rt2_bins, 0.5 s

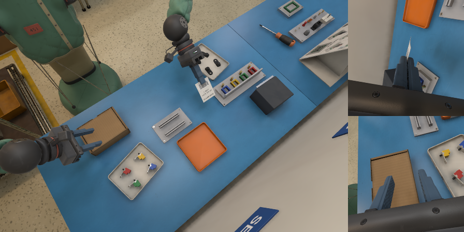R 811 -68 1036, 1 70 -71, 100 -1 0, 44. L 865 365 1049, 84 -3 -54, -54 2 -84, 0. Base. Camera 1102 27 1692, -27 24 -93, 61 79 3

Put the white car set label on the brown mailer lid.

0 128 128 128 128 128 128 152 103 40 126 127 124 129 255 128 128 128
